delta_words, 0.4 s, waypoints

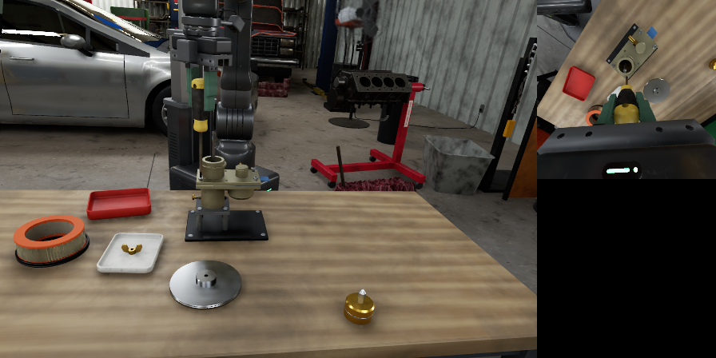R -120 148 714, 0 100 1, 81 0 -59, 32. Base. Camera 439, 3 39 92, 100 -7 0

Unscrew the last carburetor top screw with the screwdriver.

R left 1 up 4 ccw 17 close 10 B500500500
